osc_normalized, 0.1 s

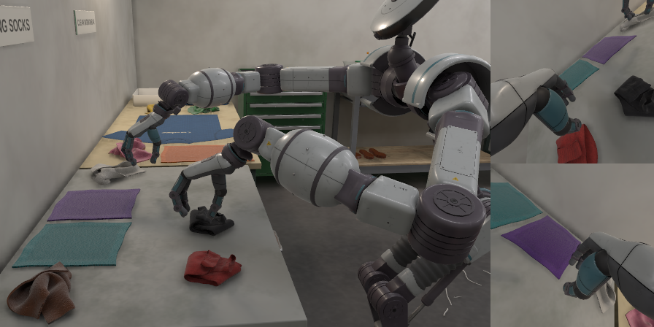R 934 -254 916, 0 0 -100, 99 14 0, 46, tips 21 25 153, 30 91 155, 6 91 155. L 754 246 930, 14 -3 -99, -96 26 -14, 46, tips 21 -25 153, 30 -91 155, 5 -91 155. Base. Camera 772 1332 1394, -12 -95 -30, -99 12 1

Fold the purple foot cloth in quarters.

[0.000, 0.000, 0.000, 0.000, 0.000, 0.000, 0.23, 0.000, 0.000, 0.000, 0.000, 0.000, 0.000, 0.000, 0.000, 0.000, 0.000, 0.000, 0.000, 0.000, 0.000, 0.000, 0.23, 0.000, 0.000, 0.000, 0.000, 0.000, 0.000, 0.000, 0.000, 0.000, 0.157, 0.000, 0.000]
